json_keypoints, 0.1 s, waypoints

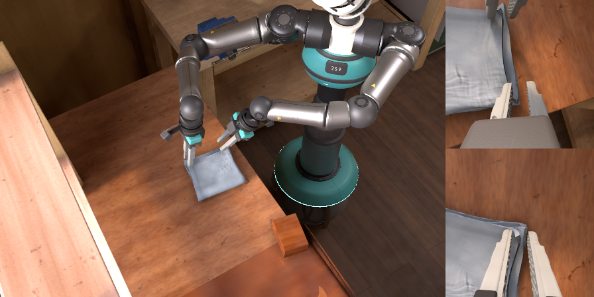R 426 -390 38, 15 -10 -98, -74 -67 -4, 20. L 347 -302 42, 9 -53 -84, -80 -54 26, 18. Camera 1193 5 1350, -52 -19 -83, -27 96 -5
{"right": {"points": [408.2, -377.8, 156.2, 440.5, -377.0, 38.9, 410.8, -403.7, 37.4]}, "left": {"points": [336.5, -237.8, 142.8, 331.7, -311.9, 46.6, 362.1, -291.2, 36.7]}}

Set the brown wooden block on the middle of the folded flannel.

{"right": {"points": [407.5, -376.1, 170.0, 433.7, -380.3, 51.2, 403.7, -406.8, 52.3]}, "left": {"points": [332.6, -239.6, 152.6, 313.5, -323.5, 63.7, 361.2, -292.5, 44.5]}}
